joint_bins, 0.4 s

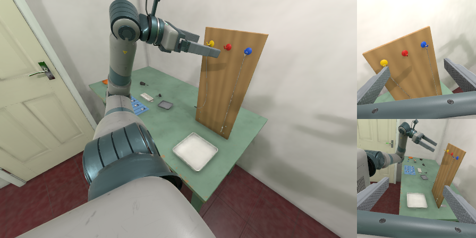R joints 66 33 -11 132 -61 76 2, 374 -69 539, -11 96 -27, 99 12 3, 128. L joints 7 71 63 141 -95 91 24, 422 480 531, 96 -7 -29, -11 -99 -13, 128. Torso joints 712. Camera 94 75 645, 36 65 -67, 88 -48 0

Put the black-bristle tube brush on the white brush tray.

128 128 128 128 128 128 128 255 125 133 124 123 123 131 135 166 128
